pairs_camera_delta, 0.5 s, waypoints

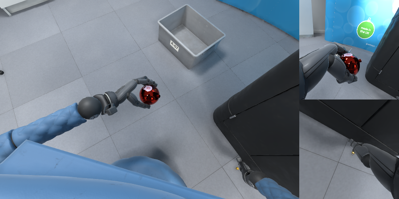R 446 395 810, -42 46 78, 86 -9 51, 28, tips 59 103 74, 33 142 98, 6 153 101, -22 145 97. L 0 -14 575, 80 31 51, -24 95 -20, 71, tips 16 -7 123, 28 -94 125, 6 -95 124, -16 -89 121. Head 15 69. Camera 969, 0 -36 -93

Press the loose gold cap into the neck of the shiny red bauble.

R: position x=-8 y=+9 z=+20 grip=+1 thumb thumb_x=-1 thumb_y=+0 thumb_z=+0 index index_x=+0 index_y=+2 index_z=-2 middle middle_x=+0 middle_y=+0 middle_z=+1 ring ring_x=+0 ring_y=+0 ring_z=+0 | L: position x=+0 y=+0 z=+0 grip=-15 thumb thumb_x=+4 thumb_y=-36 thumb_z=-7 index index_x=-2 index_y=+26 index_z=+0 middle middle_x=+0 middle_y=+14 middle_z=-1 ring ring_x=+0 ring_y=+0 ring_z=+0 | head pan=-0.1 tilt=-0.1
